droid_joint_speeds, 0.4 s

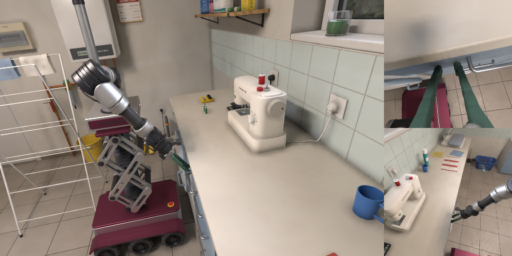R joints 90 72 33 114 -10 -8 -70, 376 -378 64, 54 1 -84, 0 -100 -1, 32. Torso joints 279. Camera 295 -1251 751, 13 88 -46, 98 -19 -9

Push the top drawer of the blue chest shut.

[0.03, 0.08, 0.10, -0.05, 0.19, 0.00, -0.22, 0.67, 0.000]
